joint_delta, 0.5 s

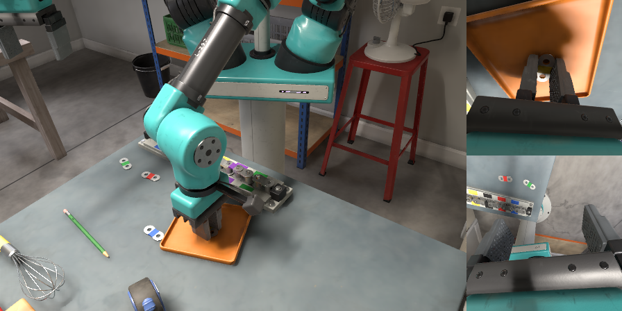R joints -8 26 92 -22 67 17, 623 -298 301, 0 0 -100, 0 -100 0, 94. L joints -19 65 75 -25 50 101, 735 13 16, 0 0 -100, 90 -44 1, 19. Camera 1167 193 528, -77 -21 -61, -21 97 -7

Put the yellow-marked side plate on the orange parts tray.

L500500500500500500511
